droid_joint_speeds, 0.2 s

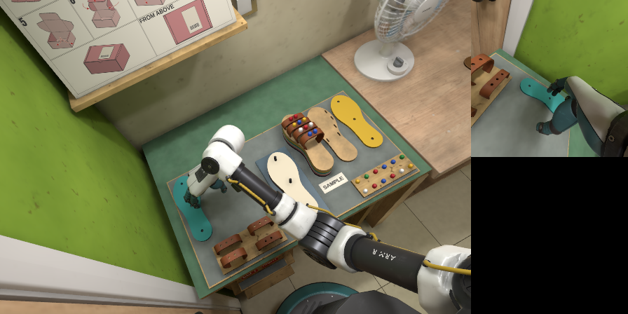R joints 36 2 83 34 -97 -50, 564 -147 110, 0 1 -100, 50 87 1, 72, tips 15 4 124, 24 90 126, 7 90 126, -10 40 66, -21 39 60. Torso joints 451. Base. Camera 214 -26 896, 40 -29 -87, -80 -58 -17

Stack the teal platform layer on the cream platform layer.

[0.49, -0.30, -1.00, -0.23, 0.43, -0.30, 0.25, 0.000, 0.000, 0.000, 0.000, 0.000, 0.000, 0.000, 0.000, 0.000, 0.000, 0.000, 0.000, 0.000, 0.000, 0.000, 0.000, 0.000, 0.000, 0.00]
